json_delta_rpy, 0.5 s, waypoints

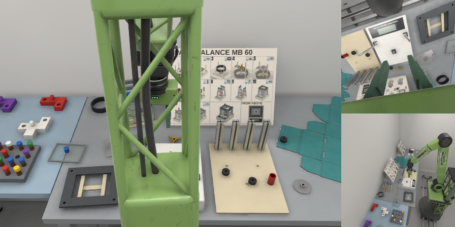R 512 20 244, -1 0 -100, 5 100 0, 47. Base. Camera -127 -14 814, 77 0 -64, -1 -100 -1

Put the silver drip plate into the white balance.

{"arm": {"position": {"x": 126.3, "y": 66.9, "z": -3.3}, "rotation": {"roll": 0.2, "pitch": -0.5, "yaw": 5.0}, "grip": 0.15}, "base": {"forward": 0.1, "left": -0.2, "turn_left": 0.0}}
